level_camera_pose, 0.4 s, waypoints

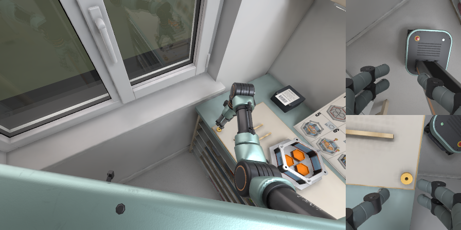R 261 721 392, 0 100 -1, -81 0 -59, 37, tips 0 -28 145, 12 26 147, -12 27 146. L -225 720 47, 0 100 0, 99 0 -15, 38, tips 0 28 146, 12 -27 147, -12 -27 147. Base. Camera 826, 0 86 52, 100 0 0
R565680348500600499419500441037t500500500i500500500m500500500 L444680262500600500599500485038t500500500i500500500m500500500 B500500500

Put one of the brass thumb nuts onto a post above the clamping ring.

R563700348500600501428500431038i500501500
